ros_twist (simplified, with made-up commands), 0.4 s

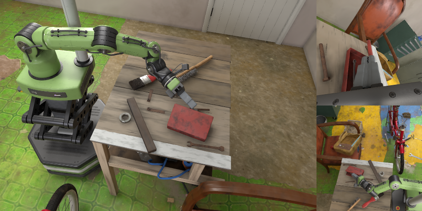R 165 678 89, 61 75 -26, 55 -17 82, 2. Camera 755 556 804, -62 -2 -78, -10 99 6

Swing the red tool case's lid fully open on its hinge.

twist: {linear: {x: 0.054, y: -0.018, z: 0.056}, angular: {x: 0.21, y: 0.67, z: -0.01}}
gripper: {position: 0.000}
